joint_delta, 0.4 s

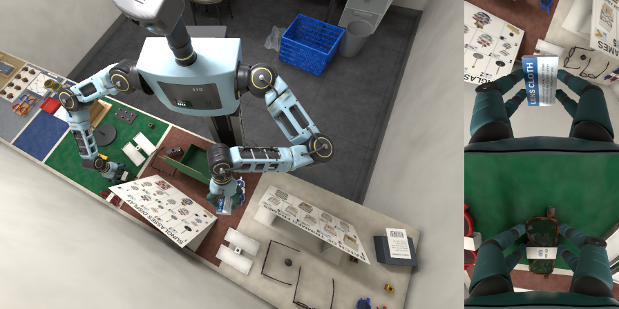R joints 26 76 -73 76 87 -42 -172, 322 -526 17, 0 0 -100, -99 15 0, 45, tips 19 -30 131, 19 31 131, -19 31 131, -19 -31 131. L joints 62 46 -57 130 61 -105 -20, 437 145 365, 37 0 -93, 0 100 0, 44, tips 19 29 131, 19 -32 131, -19 -31 131, -19 30 131. Torso joints 858. Base. Camera 531 263 1112, -33 -15 -93, -14 98 -11

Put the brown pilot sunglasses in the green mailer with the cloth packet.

R517607523628504454535485t500509498i500486497m500486497r500513497 L500501500501500500500485t500492498i500513497m500514497r500488497 B500500500
